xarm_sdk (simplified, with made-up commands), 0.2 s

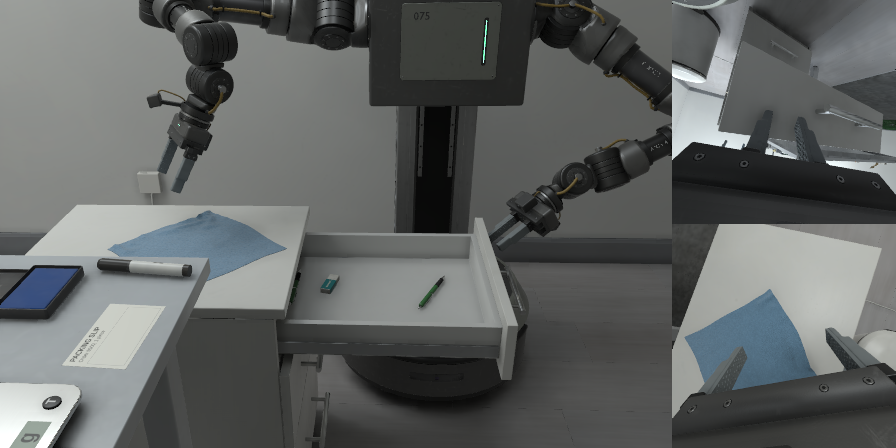R 397 -580 233, 25 -43 -87, -86 -50 0, 110. L 340 106 62, 33 -78 -53, 92 39 0, 32. Camera 1571 -153 708, -89 -7 -44, -6 100 -2
right.set_servo_cartesian([397.4, -579.9, 232.9, 179.9, -30.0, -59.6])
right.set_gripper_position(849)
left.set_servo_cartesian([340.0, 106.0, 62.2, 179.9, 57.8, 113.2])
left.set_gripper_position(247)

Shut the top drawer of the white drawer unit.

right.set_servo_cartesian([397.7, -580.3, 232.3, 179.9, -29.9, -59.6])
left.set_servo_cartesian([340.2, 47.6, 62.5, 179.9, 57.8, 111.8])
left.set_gripper_position(248)
